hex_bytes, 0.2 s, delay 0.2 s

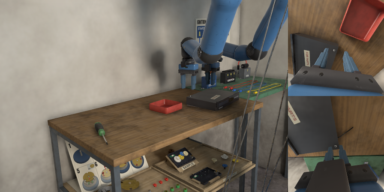R 383 339 1640, 0 100 0, -75 0 66, 22. L 225 319 1464, 0 100 0, -81 0 59, 48. Base. Camera 427, -1 24 97, 100 4 0

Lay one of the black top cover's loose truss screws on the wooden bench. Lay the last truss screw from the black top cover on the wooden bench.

800800800800800800C497F87FF86E8068138097C9800800800
